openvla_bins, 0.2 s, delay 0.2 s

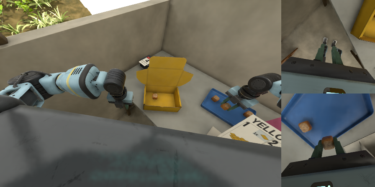R 509 74 555, 1 57 82, 37 76 -53, 35. L -91 73 515, 0 56 83, 99 8 -6, 24. Base. Camera 590, 0 -56 -83

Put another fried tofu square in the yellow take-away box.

107 121 128 128 118 113 80 128 128 128 128 128 128 56 128 128 128
